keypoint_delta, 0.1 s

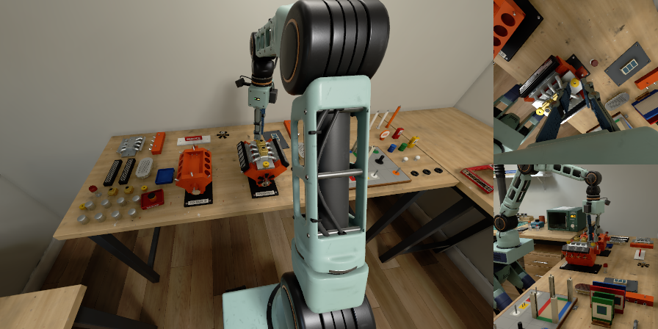R 46 414 584, 0 100 -1, 31 0 95, 27. Base. Camera 1392, 0 71 70, 100 0 0

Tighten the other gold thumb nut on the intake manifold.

R500500500522501499477501502 B500500500
